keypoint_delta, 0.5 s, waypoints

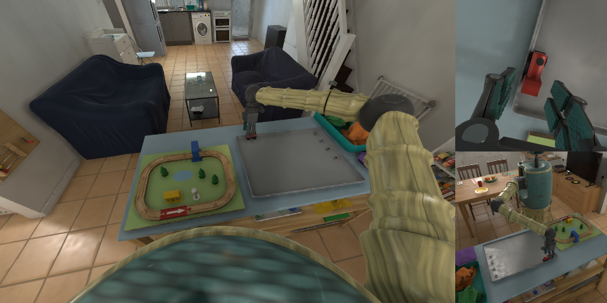R 128 592 715, -1 100 0, 16 0 -99, 56. Base. Camera 661, 0 74 68, 100 0 0

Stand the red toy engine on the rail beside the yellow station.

R501523498499499504498502504 B500500500
